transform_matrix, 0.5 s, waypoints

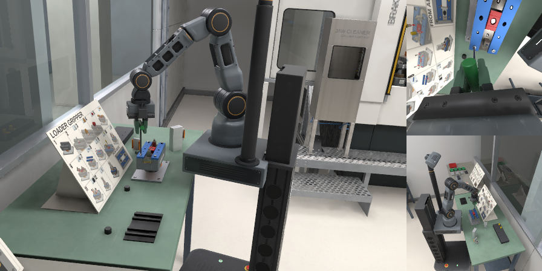R 340 223 1063, 0 0 -100, -80 -61 0, 17. Base. Camera -262 1348 1516, 28 -89 -34, -94 -32 6
matrix: 0.606 -0.796 0.000 0.340 -0.796 -0.606 -0.002 0.223 0.002 0.001 -1.000 1.063; gripper: 0.017
base: 0.000 0.000 0.000

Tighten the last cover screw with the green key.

matrix: -0.496 -0.868 0.001 0.336 -0.868 0.496 -0.003 0.222 0.002 -0.002 -1.000 1.062; gripper: 0.000
